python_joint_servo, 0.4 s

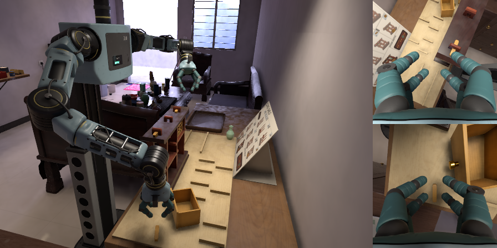R joints 24 58 -45 76 79 -71 -12, 419 -383 84, -7 24 -97, 96 28 0, 26, tips 19 -21 131, 19 21 131, -19 21 131, -19 -21 131. L joints 66 75 -69 135 -90 59 -98, 395 130 367, 22 -53 -82, -92 -40 0, 55, tips 19 36 131, 19 -35 131, -19 -20 131, -19 19 131. Torso joints 915. Base. Camera 628 -921 628, -20 90 -39, 97 23 3
right.servo_j([0.417, 1.007, -0.782, 1.322, 1.376, -1.231, -0.210])
right.gripper.move(0.026)
right.move_thumb(0.019, -0.021, 0.131)
right.move_index(0.019, 0.021, 0.131)
right.move_middle(-0.019, 0.021, 0.131)
right.move_ring(-0.019, -0.021, 0.131)
left.servo_j([1.160, 1.303, -1.200, 2.362, -1.578, 1.024, -1.718])
left.gripper.move(0.055)
left.move_thumb(0.019, 0.036, 0.131)
left.move_index(0.019, -0.035, 0.131)
left.move_middle(-0.019, -0.020, 0.131)
left.move_ring(-0.019, 0.019, 0.131)
torso.move(0.915)
base.move(0.000, 0.000, 0.000)

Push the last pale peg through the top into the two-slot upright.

right.servo_j([0.415, 0.924, -0.800, 1.194, 1.351, -1.179, -0.267])
right.move_index(0.019, 0.022, 0.131)
right.move_middle(-0.019, 0.021, 0.130)
left.move_middle(-0.019, -0.019, 0.131)
